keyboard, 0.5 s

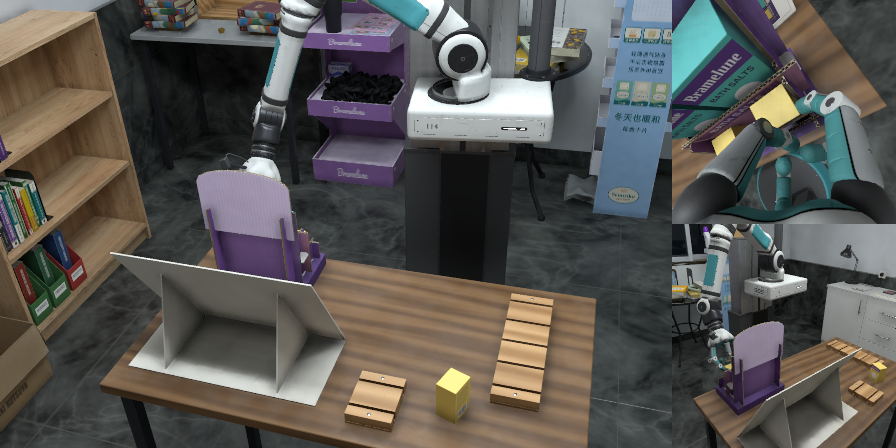R -262 912 1455, -21 79 -58, 25 62 75, 31, tips 0 17 125, 31 -8 146, 16 22 108, -16 22 108, -31 -7 145. Base. Camera 1035, -3 54 84, 100 6 0

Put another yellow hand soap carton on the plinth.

> f19
